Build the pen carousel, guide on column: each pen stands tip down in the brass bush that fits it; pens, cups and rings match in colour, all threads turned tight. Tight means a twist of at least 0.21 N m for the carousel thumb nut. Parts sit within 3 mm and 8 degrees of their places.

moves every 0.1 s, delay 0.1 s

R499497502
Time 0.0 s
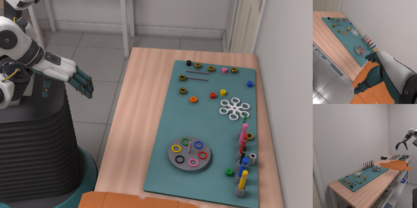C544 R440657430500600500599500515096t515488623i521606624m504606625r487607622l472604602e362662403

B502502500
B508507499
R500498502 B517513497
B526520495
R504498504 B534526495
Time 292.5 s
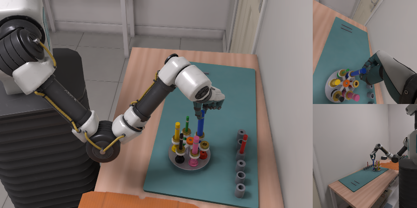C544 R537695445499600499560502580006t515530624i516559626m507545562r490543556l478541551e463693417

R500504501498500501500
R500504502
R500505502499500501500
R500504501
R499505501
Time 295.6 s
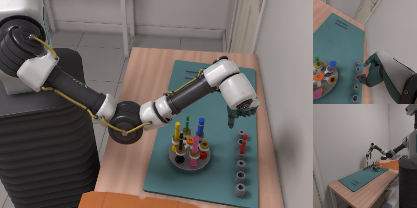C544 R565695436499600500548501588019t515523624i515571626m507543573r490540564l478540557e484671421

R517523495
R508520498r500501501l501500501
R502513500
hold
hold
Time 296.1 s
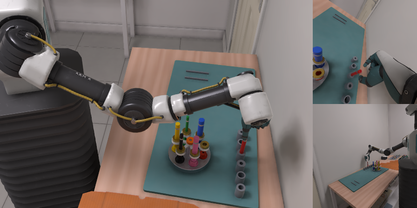C544 R572704434500600500545500589019t515523624i515571626m507543574r490540566l479540559e486667423

hold
hold
R498506502t500502500i500497500
R498513503t500504500i500494500
R498516502t500504500
R499511501t500504500i500494500
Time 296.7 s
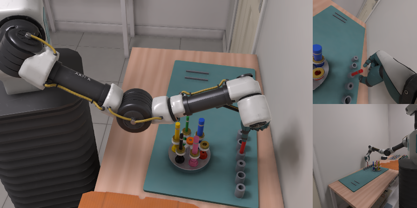C544 R572708435500600500545500589015t515525624i515567626m507543574r490540566l479540559e486668423

R499506501t500503500i500494500
R498502501t500503500i501494500
R498500501t500503500i501494500
Rt500504500i501494500
Rt500504500i501494500
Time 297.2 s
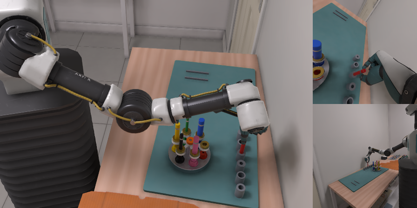C544 R572711435500600500545500589005t515531624i516557626m507543574r490540566l479540559e486669424

Rt500504500
Rt500504499i500494498r500500499
Rt501509497i501489495m500500497r500500497l500500498
Rt501514495i502485493
Ri502487494m500500497r500500497l501500497
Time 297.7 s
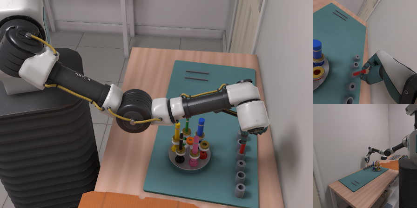C544 R572711435500600500545500589003t515531624i516554625m507543572r490540564l479540558e486669424

Rt501515496i502486495m500500497r500500497
R498491501m500500497r500500497l501501498
R498479500m500500497r500500497l500500498
R498464500
R496451501i503485494m500500497r500500497l500500498
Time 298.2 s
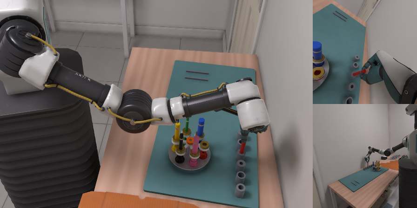C544 R572704435500600500545500589002t515532624i516555626m507544567r490540560l479540554e486668423

R487448502
R473454502m500500497r500501498l500501498
R459466501
R448481501
R444492502500499501500t502514495m500501499r499501499l500501499
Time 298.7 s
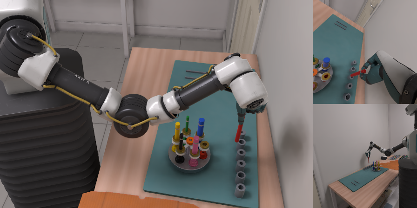C544 R559686435501600500546500589002t515532624i517554626m507544564r491541557l479541552e480675416

R447500502
R457504502
R471509502t503514496i501486494r500502499
R484510502
R493507502t502510497i501490496
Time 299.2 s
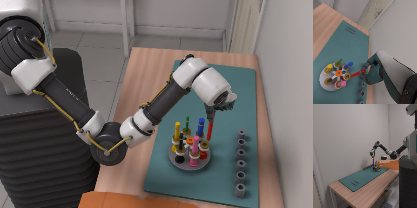C544 R541689436501600500545500589002t515532624i516554625m507545563r490543556l478542551e468684405

Rt502506498i501494498
Rm500500501r500500501l500500501
Rt501507499
Rr500499501l501499501
R499499499i501493498
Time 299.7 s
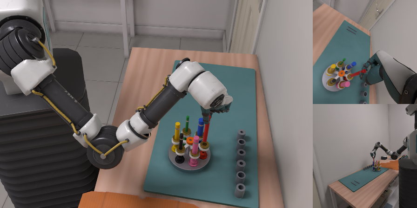C544 R541689436500600500545500589003t516531624i516555626m507545564r490543557l478542552e467685405

R499501499t500508498i501492498
R499503499
R498504500i502491497
R498504500r500501499l500501499
R499504501t500509497i502491496m500500499
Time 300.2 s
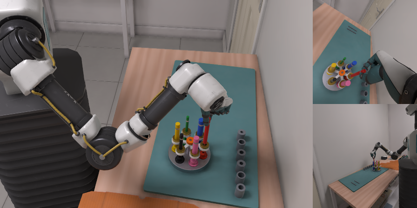C544 R541691435500600500545500589003t516532624i516555626m507545564r490542557l479541552e466685404

R499504501
R499503502
R499502501i501490497
R499501501
R498502500t500509497i501489496
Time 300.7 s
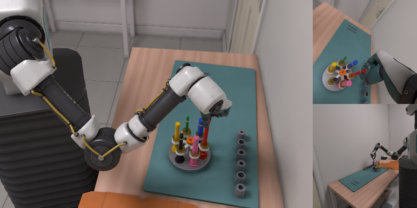C544 R541694435500600500545500589003t516532624i517555626m507545563r490543556l478542551e465686404

R497503499t500510497
R497504498i502489496
R498504498t501511497
R498504500501500499500
R498504500t501512497
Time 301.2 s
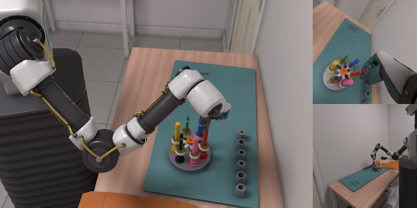C544 R540696435500600500545500589003t516532624i517555626m507545563r490543556l478542551e464687403

R498504501i501488496
R499504500
R499505501i502487495
R499505501t500513496
R498505501
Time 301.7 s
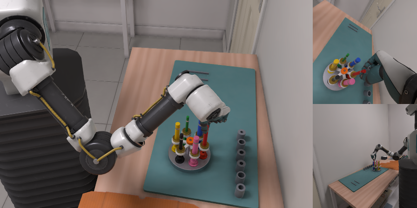C544 R540699435501600501545499589002t516532624i516554626m507545563r490543556l478542551e462688402

R498505501t501514496
R499505501i502487495
R499504501
R499504501i502486495
R499504501
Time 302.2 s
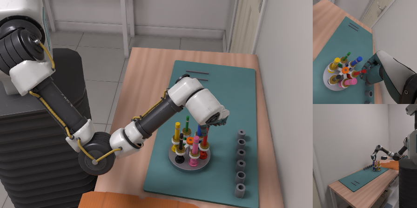C544 R540702435501600501545499589002t515532624i516555626m507545563r490543556l478542551e461689403

R499504500
R499502500
R499501500
hold
hold
